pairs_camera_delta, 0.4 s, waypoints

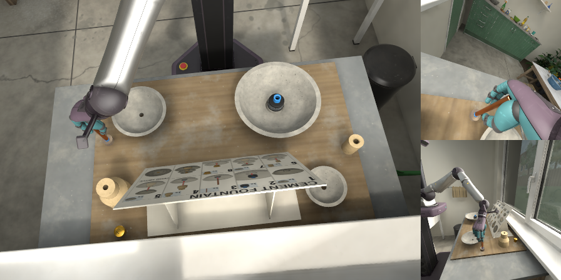R -318 -30 843, 5 38 92, -94 -28 17, 21, tips 15 28 124, 24 64 126, 6 65 126, -10 40 66, -22 39 60. Base. Camera 871, -6 -34 -94

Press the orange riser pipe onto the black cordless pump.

position x=+0 y=+2 z=+6 rotation rx=-0.1 ry=+0.0 rz=+0.0 grip=-14 thumb thumb_x=+0 thumb_y=+6 thumb_z=+0 index index_x=+0 index_y=-9 index_z=+0 middle middle_x=+0 middle_y=-9 middle_z=+0 ring ring_x=+0 ring_y=+0 ring_z=+0 little little_x=+0 little_y=+0 little_z=+0 | base forward=+0 left=+0 turn_left=+0.0
